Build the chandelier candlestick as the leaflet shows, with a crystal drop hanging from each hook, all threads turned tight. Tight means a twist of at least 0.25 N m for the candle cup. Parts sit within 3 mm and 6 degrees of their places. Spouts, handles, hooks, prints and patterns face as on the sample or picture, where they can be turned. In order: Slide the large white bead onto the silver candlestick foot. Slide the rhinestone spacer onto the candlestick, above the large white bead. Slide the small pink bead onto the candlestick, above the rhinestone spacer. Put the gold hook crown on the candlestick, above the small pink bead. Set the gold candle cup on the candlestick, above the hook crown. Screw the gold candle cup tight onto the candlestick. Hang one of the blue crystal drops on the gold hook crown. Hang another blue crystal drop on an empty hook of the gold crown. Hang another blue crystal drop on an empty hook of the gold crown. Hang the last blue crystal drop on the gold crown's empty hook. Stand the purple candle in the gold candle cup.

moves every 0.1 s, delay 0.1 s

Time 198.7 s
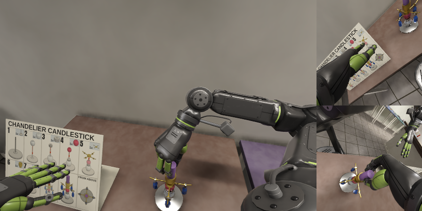C535 R511606312500600500426500433018t515529624i524562626m506562625r491541557l479541552e598566314 L425607282500600500467500406047t569412587i534356596m506345600r477352593l451377583e377534199

Rt504529489l500501499
R500502498
R500504498
R500506498
R500506499
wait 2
R500504498
R500502498t504522493i497487496m499491496r500501500
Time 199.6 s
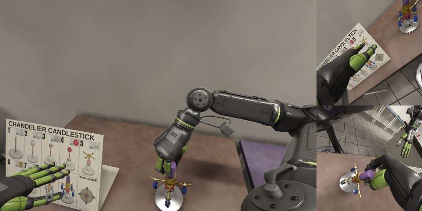C535 R511606312500600500426500433018t514529624i525562626m506562625r490542556l478542551e598566314 L425607283500600500467500406047t569412587i534356596m506345600r477352593l451377583e377534199

R500501499t501508498i499496499m500497499
Rt500499500i500501500m500501500r500499500
R500501498t500497500i500503500m501503500r500499500
Rt500495500i500505500m500505500
Rt501490500i500513499m500512500r500500503l501498502
